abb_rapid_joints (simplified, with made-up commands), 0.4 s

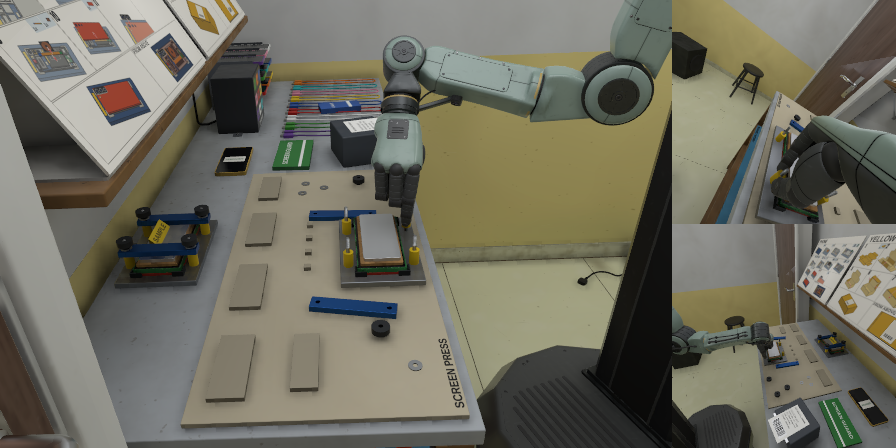R joints 36 7 95 42 -102 -85, 480 -120 57, 2 7 -100, 52 85 7, 1, tips 20 41 149, 22 70 151, 8 53 78, -13 51 69. Torso joints 731. Base. Camera 853 602 504, -28 -82 -50, -94 34 -3
MoveAbsJ [35.8,6.9,94.6,41.8,-102.3,-85.2], v10, fine, tool0;
g_MoveTo 1.5;
Set_thumb [19.5,41.0,148.9];
Set_index [21.9,69.9,150.9];
Set_middle [8.2,53.2,77.9];
Set_ring [-13.3,51.2,68.7];
Set_torso [730.6];
Set_base [0.0,0.0,0.0];

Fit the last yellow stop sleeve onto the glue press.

MoveAbsJ [35.8,6.7,93.4,41.6,-101.1,-86.2], v30, fine, tool0;
g_MoveTo 0.0;
Set_thumb [20.5,49.4,146.8];
Set_index [23.2,60.4,148.0];
Set_middle [8.2,53.2,77.7];
Set_ring [-13.3,51.2,68.6];
